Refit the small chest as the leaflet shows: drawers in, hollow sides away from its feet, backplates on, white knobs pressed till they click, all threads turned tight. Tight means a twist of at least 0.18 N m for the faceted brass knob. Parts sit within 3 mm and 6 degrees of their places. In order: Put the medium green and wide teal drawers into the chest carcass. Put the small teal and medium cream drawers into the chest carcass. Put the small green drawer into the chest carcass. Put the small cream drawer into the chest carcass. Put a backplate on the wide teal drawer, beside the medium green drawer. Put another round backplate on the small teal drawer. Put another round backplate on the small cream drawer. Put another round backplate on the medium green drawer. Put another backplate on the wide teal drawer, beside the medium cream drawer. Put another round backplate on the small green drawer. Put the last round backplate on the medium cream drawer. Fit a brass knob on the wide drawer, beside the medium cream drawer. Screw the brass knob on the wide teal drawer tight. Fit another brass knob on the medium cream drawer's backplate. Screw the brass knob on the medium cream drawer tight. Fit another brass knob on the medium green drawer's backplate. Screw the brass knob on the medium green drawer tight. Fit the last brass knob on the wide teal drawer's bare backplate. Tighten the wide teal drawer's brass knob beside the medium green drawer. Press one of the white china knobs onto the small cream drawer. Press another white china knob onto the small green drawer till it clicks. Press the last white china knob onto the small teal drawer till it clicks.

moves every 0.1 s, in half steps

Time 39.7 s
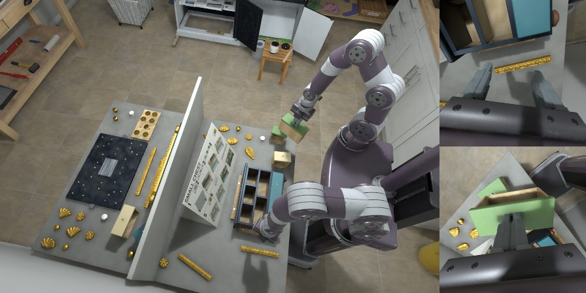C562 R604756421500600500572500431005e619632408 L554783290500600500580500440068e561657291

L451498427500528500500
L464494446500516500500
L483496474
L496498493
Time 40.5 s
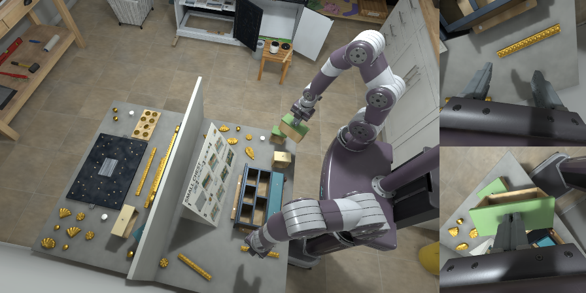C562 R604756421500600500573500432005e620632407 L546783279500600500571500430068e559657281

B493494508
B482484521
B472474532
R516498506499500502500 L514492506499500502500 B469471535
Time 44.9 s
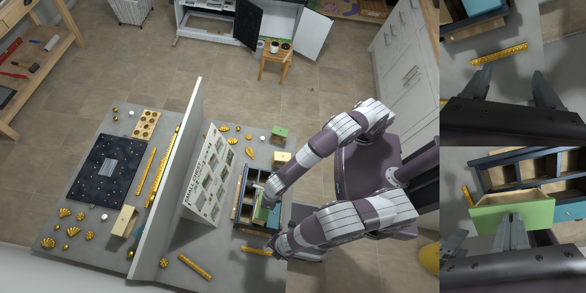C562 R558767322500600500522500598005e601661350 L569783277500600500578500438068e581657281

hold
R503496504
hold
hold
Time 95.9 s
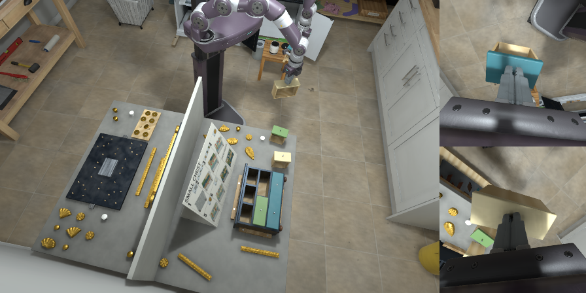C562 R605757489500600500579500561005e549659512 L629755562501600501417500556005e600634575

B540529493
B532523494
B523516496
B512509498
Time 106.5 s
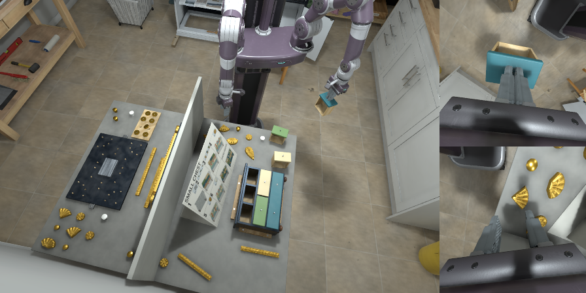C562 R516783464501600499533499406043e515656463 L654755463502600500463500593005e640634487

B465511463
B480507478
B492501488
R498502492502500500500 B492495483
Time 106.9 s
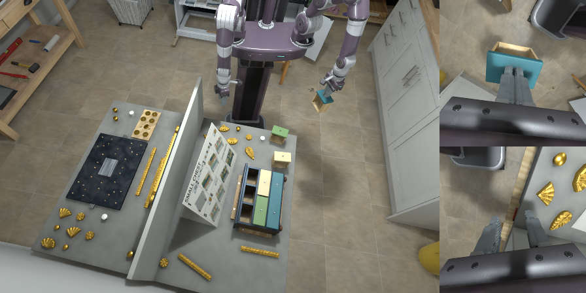C562 R513783478500600499526499403043e512656477 L652755467501600500470500596005e638634491

B485490466
B478488453
B477487451
B480489459
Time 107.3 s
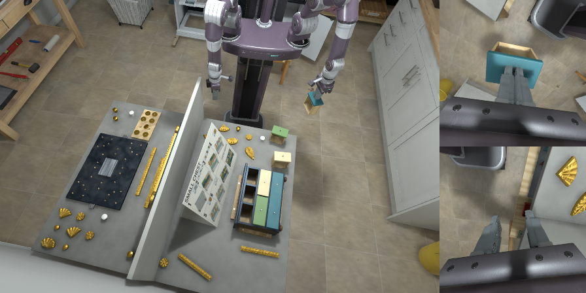C562 R500784492500600500515500401043e500656493 L636755465502600500482500598005e626634492

B489493477
B499495486
B509491478
B516483460
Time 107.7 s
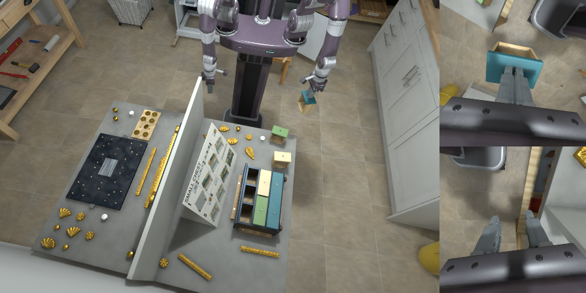C562 R494783500500600499508499400043e493656499 L628755463501600500488500599005e619634490

B521476447
B522473443
B519476449
B514482463
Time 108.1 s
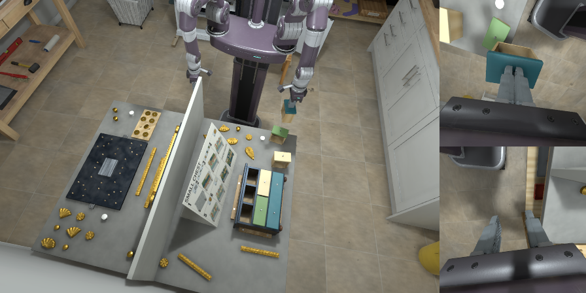C562 R472784504501600500492500400043e472656505 L598755448502600500504500600005e596634477

B507492481
B507499490
B517502485
B531502472
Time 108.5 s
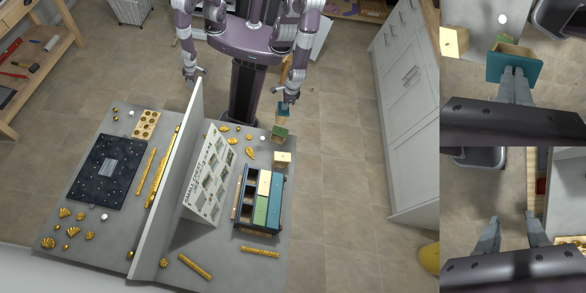C562 R469783506500600499487499401043e467656505 L592755444501600499509501600005e589634471

B543502460
B552502452
B557502447
B558502447
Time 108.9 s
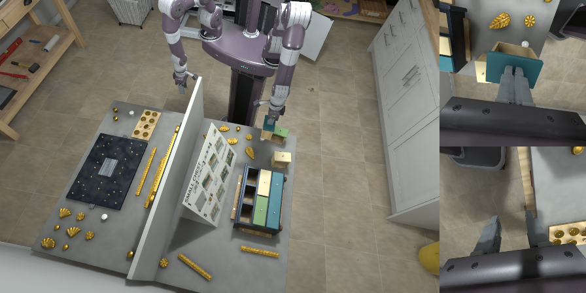C562 R454784497500600500475500403043e454656498 L568755418502600500522500598005e570634447

B554502450
B545502458
B535501467
B522501479
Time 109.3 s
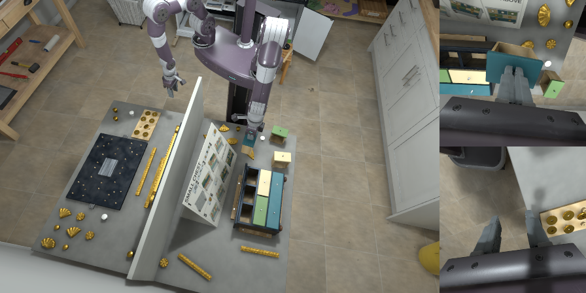C562 R441784491500600500463500407043e441656492 L545755398502600500534500594005e550634428

hold
hold
hold
hold
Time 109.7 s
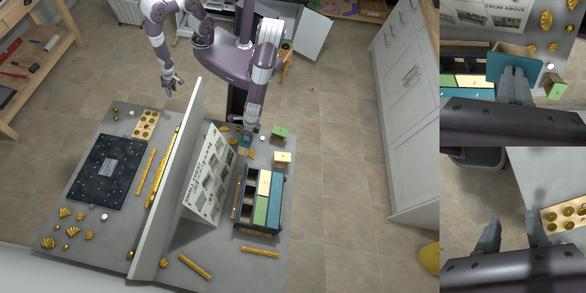C562 R441783492500600499461499408043e440656492 L543755398501600499535500594005e548634426

hold
hold
hold
hold
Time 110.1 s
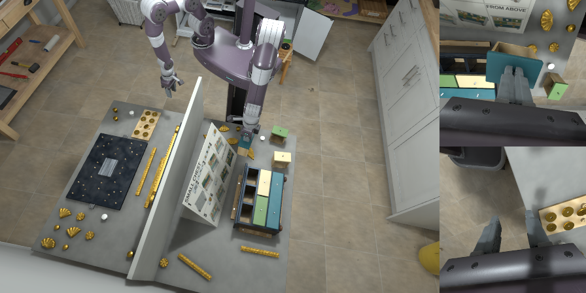C562 R440784491500600500461500408043e440656491 L542755397502600500536500593005e547634425

hold
hold
L502496499
L503490472
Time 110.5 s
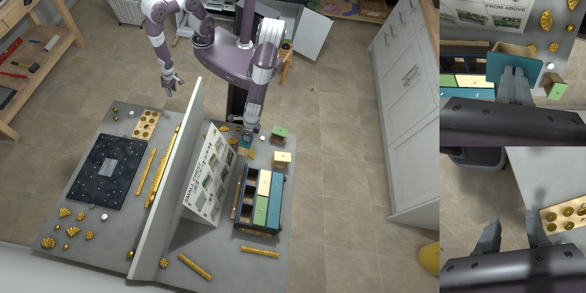C562 R440784491500600500461500408043e440656491 L542755397501600499535500593005e548634425

L507486445
L510492421
L514502408
L515510402498498501500
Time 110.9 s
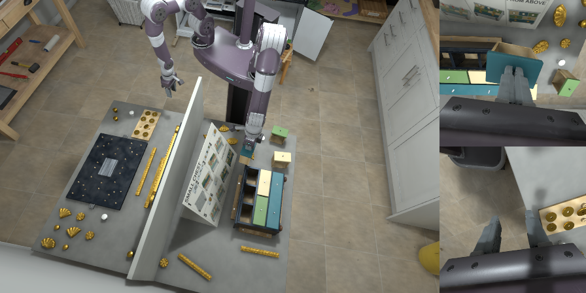C562 R440784491500600500461500408043e440656491 L544754382501600500536499593005e549638419

L515514399
L515516399497496500500
L517516401497494500500
L515522402497488500500
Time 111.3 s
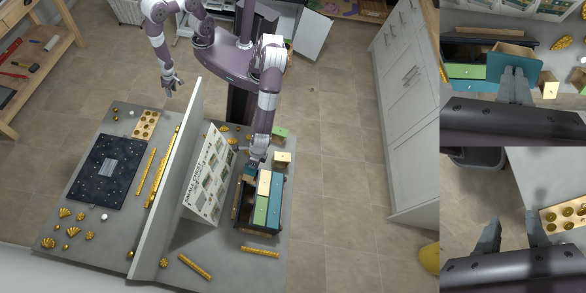C562 R440784491500600500461500408043e440656491 L547757360501600500533499595005e551649407

L513528409498482501500
L505536428498482501500
L500538450498486501500
L498524476498492501500
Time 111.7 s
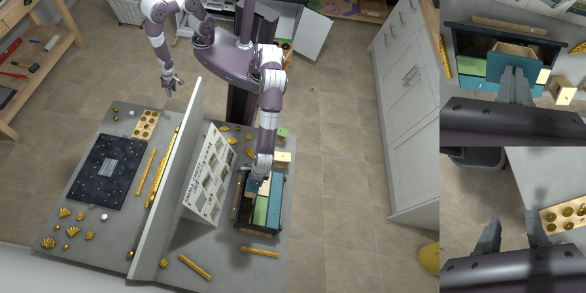C562 R440784491500600500461500408043e440656491 L549765345500600501522499598005e552663398

hold
L498496504497498500500
hold
hold
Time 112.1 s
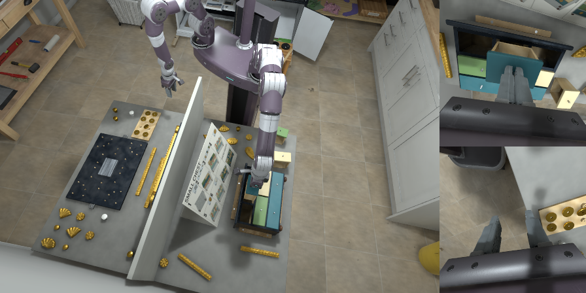C562 R440784491500600500461500408043e440656491 L549766344500600500520500598005e552664397

hold
hold
L500498500
hold
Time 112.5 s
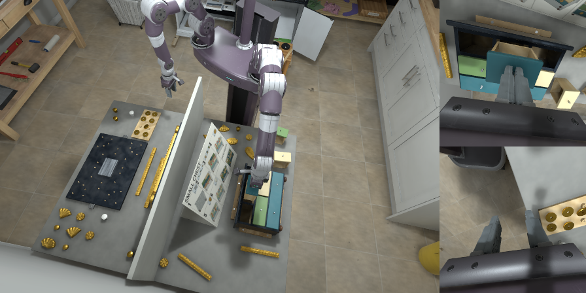C562 R440784491500600500461500408043e440656491 L549766343500600500520500598005e552665397

hold
L500496503
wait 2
L502506499498500507500
L505514496496500514500
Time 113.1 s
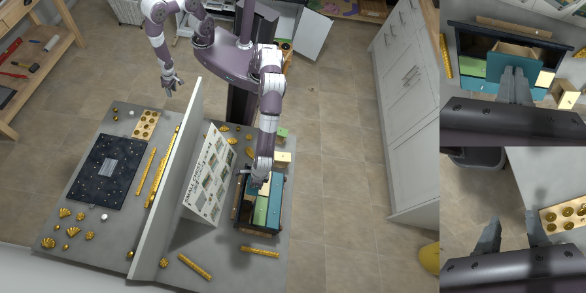C562 R440784491500600500461500408043e440656491 L549767343498600500520501598005e553665397

L509516498496500514500
L513514503497500513500
L512510505
L509510508
